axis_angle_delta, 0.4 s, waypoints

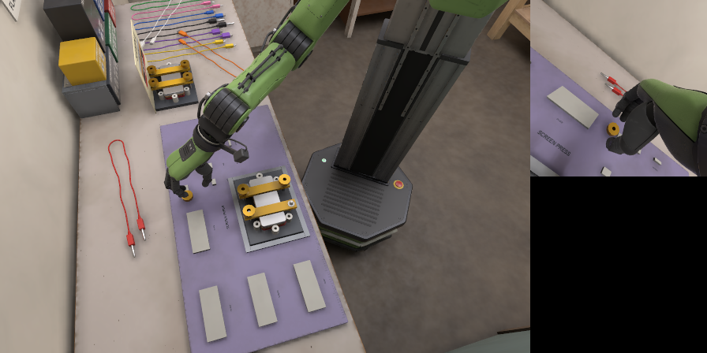R 578 -414 77, 0 0 -100, 69 -72 0, 36, tips 15 21 124, 24 72 126, 7 72 125, -10 41 66. Base. Camera 850 -132 728, -47 -19 -86, -37 93 1

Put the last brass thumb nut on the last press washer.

position: -0.2 -2.9 -2.6; rotation: 0.00 -0.08 -1.00 3.4; thumb: 0.0 0.0 0.0; index: 0.0 0.1 0.0; middle: 0.0 -0.1 0.0; ring: 0.0 0.0 0.0
base: 0.1 0.0 0.0
